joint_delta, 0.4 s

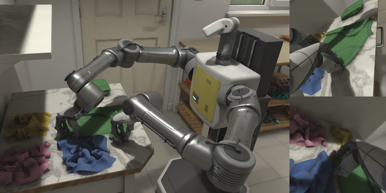R joints 105 14 -91 46 -104 88 -86, 747 53 817, 0 0 -100, 74 -67 0, 38, tips 14 25 134, 25 79 135, 7 78 135, -11 77 131. L joints 72 66 -57 115 -97 61 -160, 539 117 817, 1 0 -100, -70 72 -1, 0, tips 17 -43 136, 25 -57 136, 7 -56 136, -11 -51 132. Torso joints 476. Base. Camera 742 901 1457, -30 -82 -49, -95 31 5

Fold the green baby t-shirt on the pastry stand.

R498499501497502499497486t501511498i500492499m500495499r500494500 L498499498499498500500500t503478492i498512496m499504498r500500500 B500500500
